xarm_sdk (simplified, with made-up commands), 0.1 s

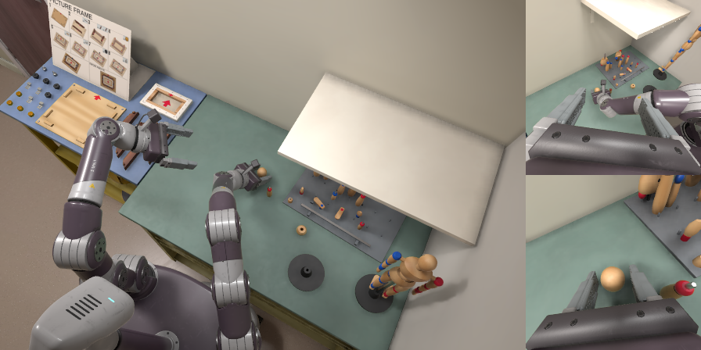R 606 33 26, 71 -28 -65, -36 -93 0, 56. L 412 158 396, 51 -63 -58, -77 -64 1, 94. Base. Camera 54 -264 1284, 39 21 -90, 48 -88 0
right.set_servo_cartesian([605.7, 32.8, 25.7, 180.0, -49.6, -21.3])
right.set_gripper_position(508)
left.set_servo_cartesian([411.7, 157.6, 396.4, 178.9, -54.3, -49.4])
left.set_gripper_position(850)
base.move(0.0, 0.0, 0.0)

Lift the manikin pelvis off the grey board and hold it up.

right.set_servo_cartesian([597.7, 35.8, 33.6, 180.0, -49.6, -21.4])
left.set_servo_cartesian([411.2, 157.5, 396.7, 179.0, -54.3, -49.5])
